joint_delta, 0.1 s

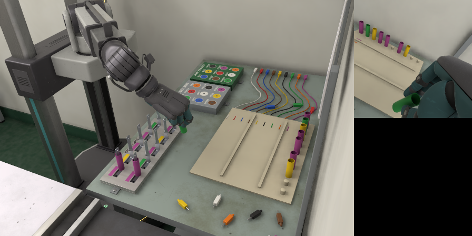R joints 41 95 123 36 -76 -39, 613 -327 979, 0 28 -96, 100 0 0, 11, tips 15 33 122, 23 58 122, 6 59 123, -8 28 65, -17 31 57. Torso joints 618. Base. Camera 981 -986 1517, -41 71 -57, 89 45 -7

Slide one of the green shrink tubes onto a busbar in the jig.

R554498495525448470489t501511497i499494499m500494497r500500499l501500501 B500500500
